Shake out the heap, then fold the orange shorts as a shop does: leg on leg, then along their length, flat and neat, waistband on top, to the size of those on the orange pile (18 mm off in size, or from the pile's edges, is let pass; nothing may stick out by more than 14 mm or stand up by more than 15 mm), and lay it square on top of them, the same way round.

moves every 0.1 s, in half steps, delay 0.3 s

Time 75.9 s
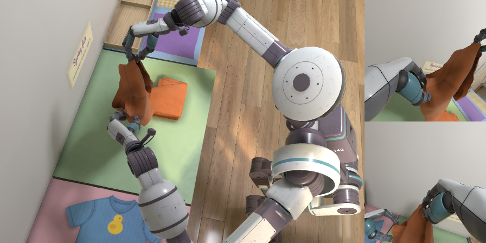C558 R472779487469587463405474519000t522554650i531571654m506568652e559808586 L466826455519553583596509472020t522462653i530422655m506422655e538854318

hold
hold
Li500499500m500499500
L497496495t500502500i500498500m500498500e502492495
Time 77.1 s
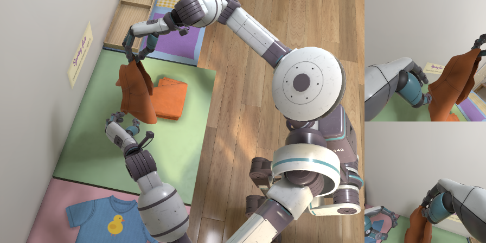C558 R472779487469587463405474519000t522554650i531571654m506568652e559808586 L465822450519553583596509473034t521469653i530415655m506415655e539852316

L494482472t500501500i500499500m500499500
L494482472t500504500i500496500m500496500
L495482474t500501500i500499500m500499500
L495484474t500504500i500496500m500496500
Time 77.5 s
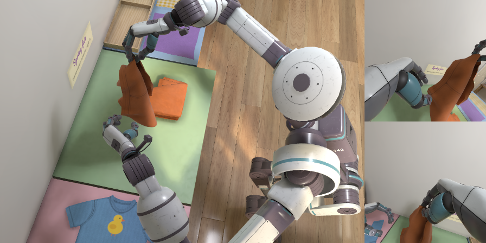C558 R472779487469587463405474519000t522554650i531571654m506568652e559808586 L463819445519553583596509473039t521472653i530412655m506412654e541851314

L495484476t501501500i500499500m500499500
L494484477t501504500i500496500m500496500
L494486478t500501500i500499500m500499500
L496488482t500504500i500496500m500496500e504488494
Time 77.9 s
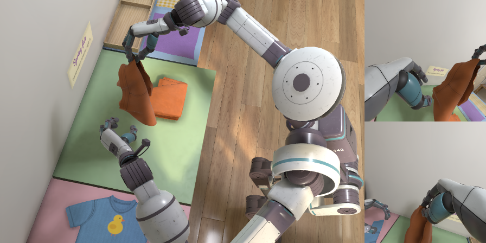C558 R472779487469587463405474519000t522554650i531571654m506568652e559808586 L462816439519553583596509473045t521474653i530409655m506409655e542849313

L498490486t500507500i500494500m500494500
L498494492t500510500i500491500m500491500
Lt500511500i500490500m500490500
hold
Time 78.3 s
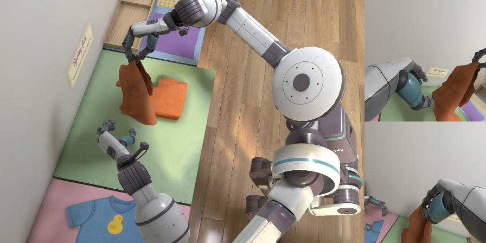C558 R472779487469587463405474519000t522554650i531571654m506568652e559808586 L461813435519553583596509473051t521477653i530406655m505406655e543848311

hold
hold
hold
hold
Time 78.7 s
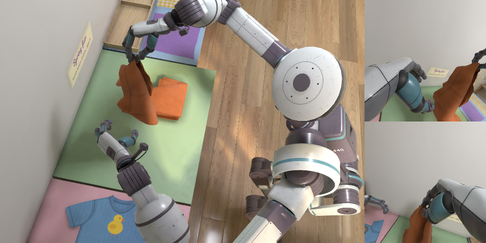C558 R472779487469587463405474519000t522554650i531571654m506568652e559808586 L461812434519553583596509473073t521489653i530395655m505395655e543847311

hold
hold
hold
hold
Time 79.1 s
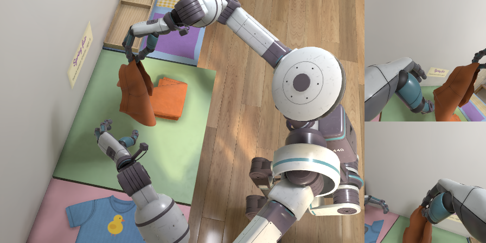C558 R472779487469587463405474519000t522554650i531571654m506568652e559808586 L461812434519553583596509473074t521490653i530395655m505395655e543847311

hold
hold
hold
hold
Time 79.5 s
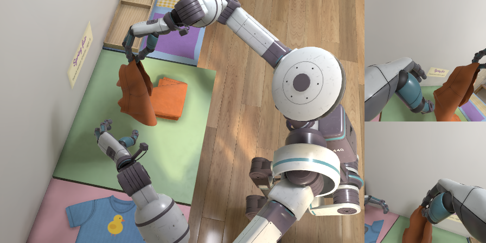C558 R472779487469587463405474519000t522554650i531571654m506568652e559808586 L461812434519553583596509473074t521490653i530395655m505395655e543847311

hold
hold
hold
hold
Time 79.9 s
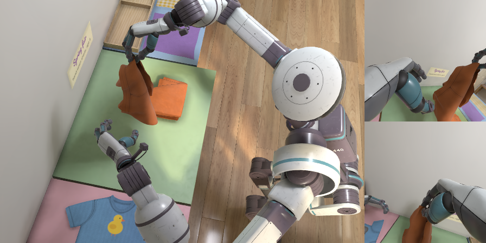C558 R472779487469587463405474519000t522554650i531571654m506568652e559808586 L461812434519553583596509473074t521490653i530395655m505395655e543847311

hold
hold
hold
hold
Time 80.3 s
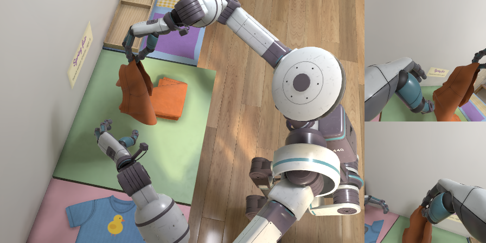C558 R472779487469587463405474519000t522554650i531571654m506568652e559808586 L461812434519553583596509473074t521490653i530395655m505395655e543847311

hold
hold
hold
hold
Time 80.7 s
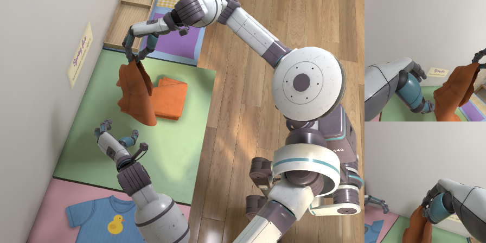C558 R472779487469587463405474519000t522554650i531571654m506568652e559808586 L461812434519553583596509473074t521490653i530395655m505395655e543847311

hold
hold
hold
hold
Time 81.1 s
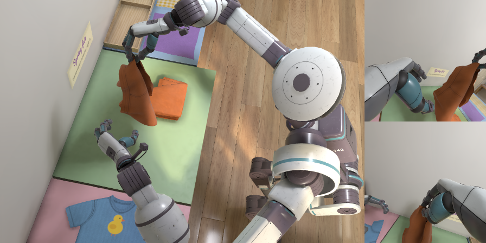C558 R472779487469587463405474519000t522554650i531571654m506568652e559808586 L461812434519553583596509473074t521490653i530395655m505395655e543847311

hold
hold
hold
hold
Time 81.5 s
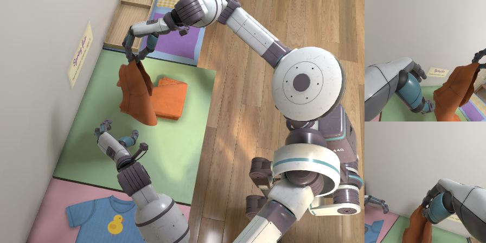C558 R472779487469587463405474519000t522554650i531571654m506568652e559808586 L461812434519553583596509473074t521490653i530395655m505395655e543847311

hold
hold
hold
hold
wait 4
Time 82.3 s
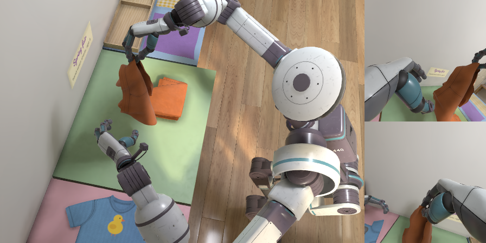C558 R472779487469587463405474519000t522554650i531571654m506568652e559808586 L461812434519553583596509473074t521490653i530395655m505395655e543847311

L502500499
R500500500500496500500 L502502499
R502498499500492500500 L504504498
R503498501500490500500 L504504498502500499500i500499500
R503498501500488500500e509502509 L504504498
R503498501500484500500 L504504498
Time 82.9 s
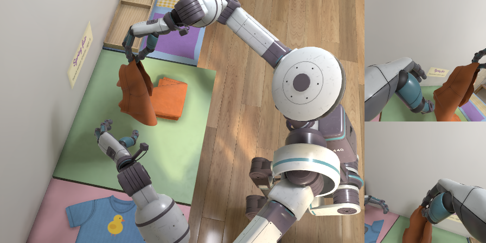C558 R472779487469587462405474518000t522554650i531571654m506568652e559808586 L461813434519553583596509473075t521490653i530395655m505395655e544847311

R503498501500480500500 L504506498
R503498501500478500500 L505506497502502499500t500501500m500499500
R503498501500476500500 L505508497
R502498499500474500500 L506508499
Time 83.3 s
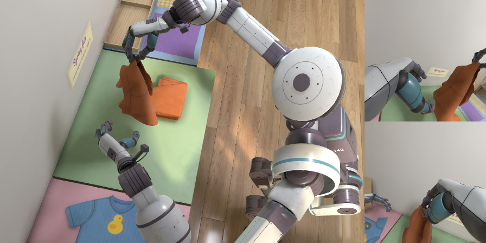C558 R473779487473588460404474510000t522554650i531571654m506568652e560809587 L462813434519552583596508473075t521490653i530394655m505395655e545848310

R502496499498472501500 L506506499502500499500
R503498501498470501500 L505506497
R504498500498468501500 L505508497
R504496500500468500500 L505508497502500499500
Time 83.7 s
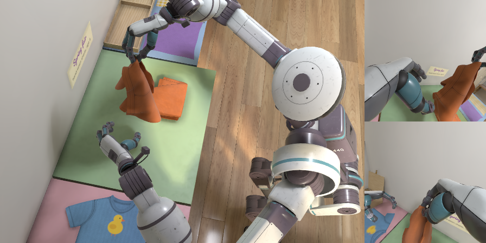C558 R474779487480588457404474493000t522554650i531570654m506568652e560812588 L463815434520551583596508472076t521491653i530394655m505394655e546848309

R504498498499468498500 L505506497
R504498498499468498500 L505506497i500499500m500499500
R502498499500468500500 L505506497
R503496501500466500500 L505508497502500499500
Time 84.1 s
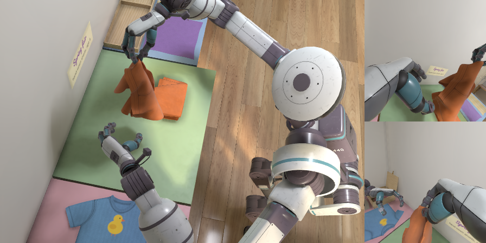C558 R475778487489588453407474473000t522554650i531570654m506568652e559816587 L464816433520550584596508472076t521491653i530394655m505394655e548849308

R504498498499466498500 L507508497
R504498498499468498500e482504480 L505508497t500501500
R503498497500470500500 L505506497503500501500
R504496498500470500500 L505506497
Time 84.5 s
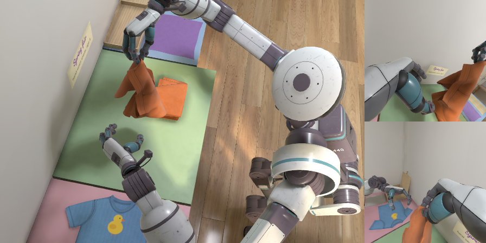C558 R476778486500588452416474452000t522554650i531570654m506568652e555819584 L465817433520550584596508472077t521491653i530393655m505393655e549849306

R504496498500470500500 L505508497502500499500
R504498498500472500500 L505508497i500499500m500499500
R501498497500476500500 L505508497
R501498497499478498500 L505506497502500499500
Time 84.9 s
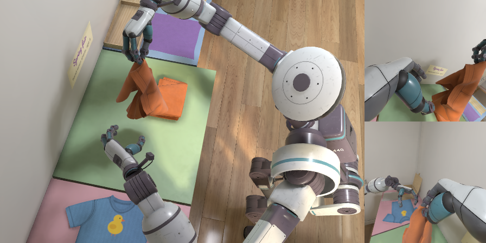C558 R477777486510588453427474437000t522554650i531570654m506568652e551820579 L466819432520549585596509472078t521491653i530393655m505393655e551850305

R504498498499478498500 L505504497
R504498498502480499500 L504504500
R502498499502484499500 L504504500
R501498497500488500500 L504506498t500501500
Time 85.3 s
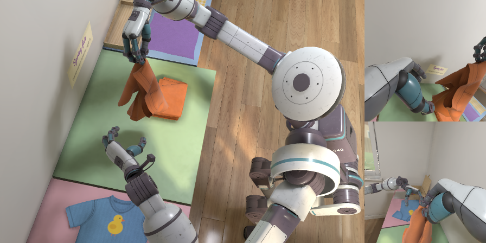C558 R478777486519587455441474423000t522554650i531570654m506568652e547820574 L467820432520548585596508473079t521491653i530392655m505392654e553850304

R500500500500492500500 L504504498502502499500
L504504498
R500498500502498499500
hold
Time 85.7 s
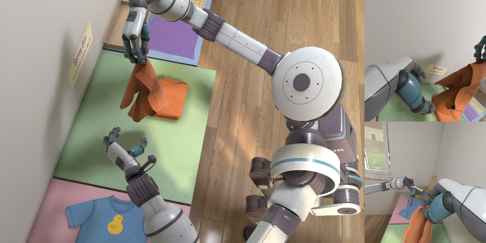C558 R479777486525587458451474417000t522554650i531570654m506568652e544819570 L468821432520547586596508473079t521491653i530392655m505392654e554850303

hold
hold
hold
hold
